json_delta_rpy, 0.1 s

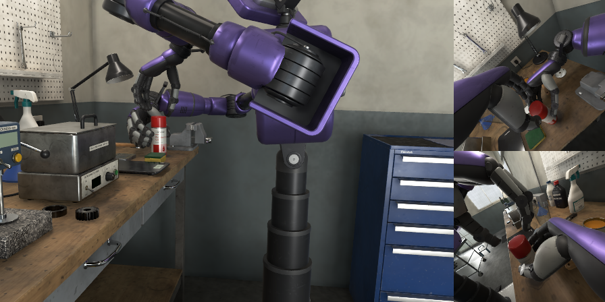R 563 -286 999, -67 56 -50, 64 77 0, 59, tips 26 39 217, 37 123 220, 7 124 219, -22 118 213, -48 121 191. L 556 -284 1119, 1 -1 -100, -98 18 -1, 78, tips 26 -30 217, 37 -134 219, 7 -134 219, -22 -134 213, -48 -138 191. Camera 124 1259 1193, 9 -98 -16, -100 -9 3

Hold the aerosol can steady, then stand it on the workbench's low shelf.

{"right": {"grip": 0.26}, "left": {"position": {"x": 1.3, "y": 0.6, "z": 16.6}}}
